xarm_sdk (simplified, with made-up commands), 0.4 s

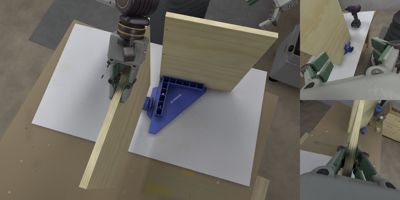R 640 -609 580, 49 -52 -70, -73 -68 -1, 18. L 526 19 340, -17 -79 -59, -97 23 -3, 112. Camera 877 -660 1207, -27 16 -95, 50 87 0
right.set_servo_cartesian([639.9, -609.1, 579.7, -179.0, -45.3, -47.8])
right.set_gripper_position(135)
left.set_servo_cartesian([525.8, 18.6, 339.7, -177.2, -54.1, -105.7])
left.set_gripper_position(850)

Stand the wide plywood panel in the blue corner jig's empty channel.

right.set_servo_cartesian([647.7, -545.3, 580.0, -179.4, -47.0, -44.2])
right.set_gripper_position(0)
left.set_servo_cartesian([524.8, 19.5, 340.0, -177.2, -54.1, -105.6])
